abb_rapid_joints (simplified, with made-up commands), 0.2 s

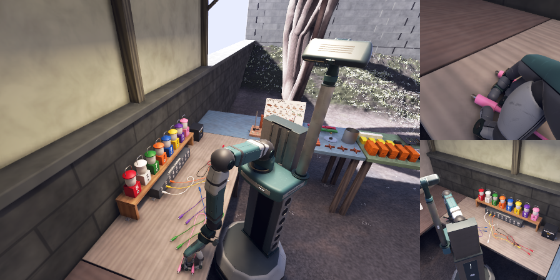R joints -9 67 113 -50 50, 582 121 756, 29 51 -81, 88 -48 0, 3, tips 18 33 105, 19 58 107, 6 44 73. Torso joints 688. Base. Camera 815 560 1752, -51 -70 -51, -82 58 2
MoveAbsJ [-9.3,67.0,113.2,-50.3,50.2], v10, fine, tool0;
g_MoveTo 3.0;
Set_thumb [18.3,33.1,105.1];
Set_index [18.8,58.3,106.6];
Set_middle [6.5,43.8,72.9];
Set_torso [688.3];
Set_base [0.0,0.0,0.0];

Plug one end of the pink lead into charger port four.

MoveAbsJ [-9.3,66.8,113.4,-50.2,50.3], v10, fine, tool0;
g_MoveTo 0.0;
Set_thumb [18.7,42.7,101.1];
Set_index [20.2,49.9,102.7];
Set_middle [6.5,43.8,69.9];
Set_base [0.1,0.0,0.0];
